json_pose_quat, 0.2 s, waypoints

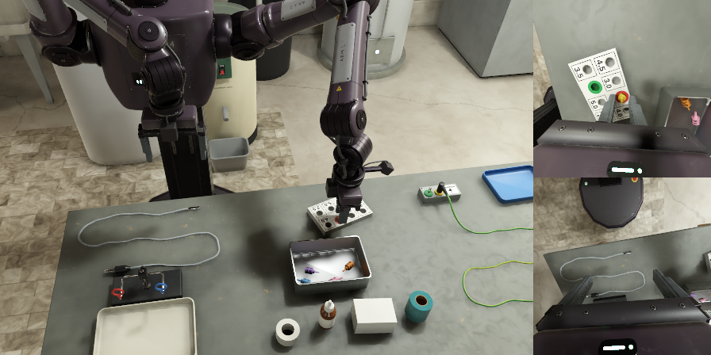R 371 54 196, 0 0 -100, 0 100 0, 110. L 440 436 40, 0 0 -100, 100 0 0, 23. Camera 1167 202 917, -70 5 -71, 7 100 0
{"right": {"position": [0.371, 0.054, 0.196], "rotation": [0.001, 0.000, -1.000, 0.001], "gripper": 0.110}, "left": {"position": [0.440, 0.436, 0.040], "rotation": [0.000, -0.707, -0.707, 0.001], "gripper": 0.023}}

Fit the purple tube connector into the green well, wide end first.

{"right": {"position": [0.371, 0.054, 0.197], "rotation": [0.000, 0.000, -1.000, 0.001]}, "left": {"position": [0.439, 0.437, 0.040], "rotation": [0.000, -0.707, -0.707, 0.003]}}
